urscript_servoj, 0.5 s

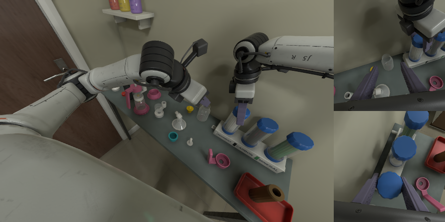R joints 108 9 -114 70 -76 94 149, 527 -130 150, -2 -34 -94, -100 6 0, 58. L joints 71 35 -60 129 -129 89 53, 481 46 222, 61 -33 -72, -48 -88 0, 60. Torso joints 390. Base. Camera 142 32 507, 61 27 -75, 40 -92 0
servoj([1.8823, 0.1613, -1.9872, 1.2280, -1.3304, 1.6448, 2.6030]) # right
rq_move(139) # right
servoj([1.2382, 0.6178, -1.0547, 2.2570, -2.2431, 1.5529, 0.9308]) # left
rq_move(136) # left
set_torso([0.390])
set_base([0.000, 0.000, 0.0000])

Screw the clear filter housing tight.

servoj([1.8889, 0.1743, -1.9852, 1.2687, -1.3562, 1.6276, 2.5296]) # right
rq_move(113) # right
set_base([0.000, 0.000, -0.0003])
